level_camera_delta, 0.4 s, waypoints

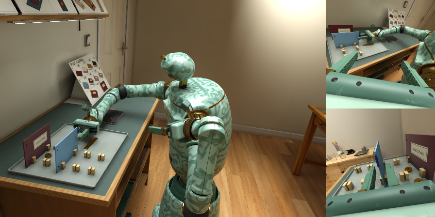R -317 554 969, -15 4 -99, -99 0 15, 25. L 48 387 816, -63 32 71, 75 -1 66, 110. Base. Camera 632, 4 37 93, 99 -11 0

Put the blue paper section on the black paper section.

R498504490500501499500 L500500500 B500500500
